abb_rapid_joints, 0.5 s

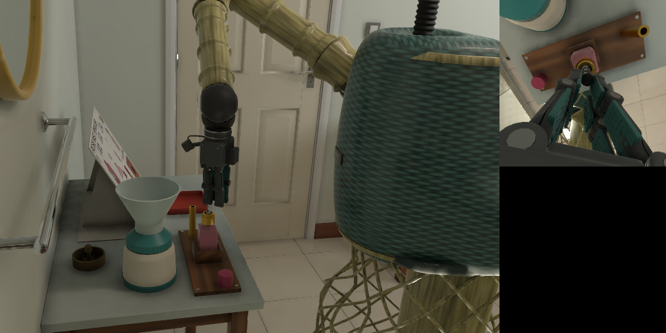R joints 124 30 53 136 -80 -58 120, 476 -48 184, -1 -1 -100, -44 -90 1, 15. Torso joints 660. Camera 527 1056 678, -11 -93 -35, -99 9 6
MoveAbsJ [124.0,29.7,53.1,136.0,-79.9,-57.7,119.8], vmax, fine, tool0;
g_MoveTo 14.9;
Set_torso [659.8];

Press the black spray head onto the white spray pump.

MoveAbsJ [122.6,28.6,51.5,135.9,-82.5,-56.1,121.3], vmax, fine, tool0;
g_MoveTo 0.1;
